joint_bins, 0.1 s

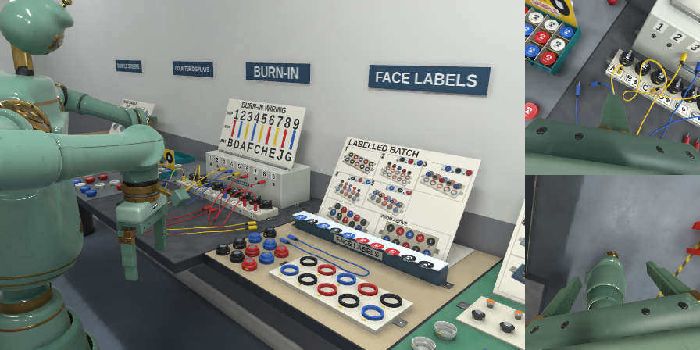R joints 60 98 -59 143 -122 98 -132, 284 -369 157, -1 0 -100, -54 -84 0, 110. L joints 47 92 -55 125 69 -81 107, 435 491 136, 45 34 -82, 61 -79 1, 0. Torso joints 304. Base. Camera 228 -1131 528, 34 90 -28, 93 -36 -1

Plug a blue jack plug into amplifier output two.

128 128 128 128 128 128 128 255 130 125 131 121 141 124 135 0 128 128 128 128
